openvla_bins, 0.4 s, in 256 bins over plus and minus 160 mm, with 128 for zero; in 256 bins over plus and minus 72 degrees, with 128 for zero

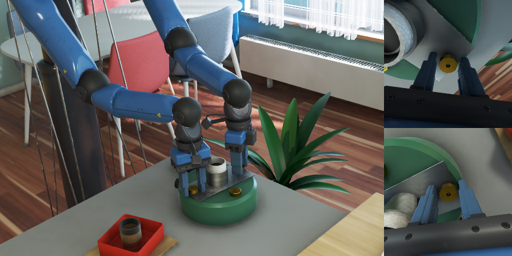R 3 159 1524, 7 89 45, -93 22 -30, 36. L 133 106 1607, 7 89 44, 38 -44 82, 37. Base. Camera 912, -7 -89 -45

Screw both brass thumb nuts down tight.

128 128 128 126 107 117 5 128 128 128 127 107 118 7 128 128 128
